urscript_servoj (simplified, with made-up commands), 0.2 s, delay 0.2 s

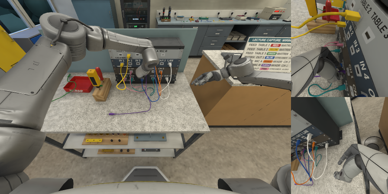R joints 69 81 -94 81 -23 49 -165, 623 -323 998, -31 85 -43, 81 0 -59, 14, tips 15 29 134, 16 72 136, 7 47 80, -11 43 71. L joints 102 27 -100 72 -103 72 7, 749 3 990, 66 -34 -67, 6 -86 50, 1, tips 16 -36 135, 18 -58 135, 7 -49 67, -11 -46 60. Torso joints 714. Base. Head 0 48. Camera 135 -3 1411, 67 0 -74, 0 -100 0
right: servoj([1.2100, 1.4131, -1.6401, 1.4214, -0.4049, 0.8597, -2.8815])
right: rq_move(220)
right: set_thumb([0.015, 0.029, 0.134])
right: set_index([0.016, 0.072, 0.136])
right: set_middle([0.007, 0.047, 0.080])
right: set_ring([-0.011, 0.043, 0.071])
left: servoj([1.7748, 0.4794, -1.7530, 1.2619, -1.7977, 1.2490, 0.1196])
left: rq_move(251)
left: set_thumb([0.016, -0.036, 0.135])
left: set_index([0.018, -0.058, 0.135])
left: set_middle([0.007, -0.049, 0.067])
left: set_ring([-0.011, -0.046, 0.060])
set_torso([0.714])
set_base([0.000, 0.000, 0.0000])
set_head([0.0012, 0.8361])

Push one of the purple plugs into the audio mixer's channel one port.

right: servoj([1.2098, 1.4100, -1.6406, 1.4169, -0.4043, 0.8614, -2.8818])
right: rq_move(219)
right: set_index([0.016, 0.072, 0.135])
right: set_middle([0.007, 0.047, 0.079])
left: servoj([1.7650, 0.4692, -1.7529, 1.2318, -1.7981, 1.2415, 0.1017])
left: rq_move(255)
left: set_thumb([0.023, -0.065, 0.124])
left: set_index([0.024, -0.031, 0.121])
left: set_middle([0.007, -0.049, 0.068])
set_base([0.000, 0.000, -0.0001])
set_head([0.0014, 0.8333])
